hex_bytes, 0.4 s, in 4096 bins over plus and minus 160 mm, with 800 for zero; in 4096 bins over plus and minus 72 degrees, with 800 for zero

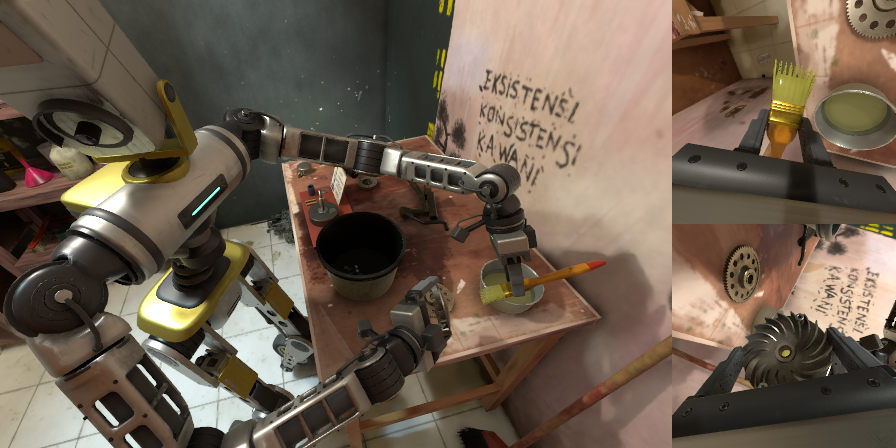R 154 551 319, 64 33 70, -20 -80 56, 106. L 309 531 354, 23 86 -45, 24 40 88, 40. Base. Camera 1474, -6 69 72, 100 9 0

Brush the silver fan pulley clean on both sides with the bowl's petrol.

8217EE7EE831859BC720E5A2BDD9356B16509E0BAD800800800
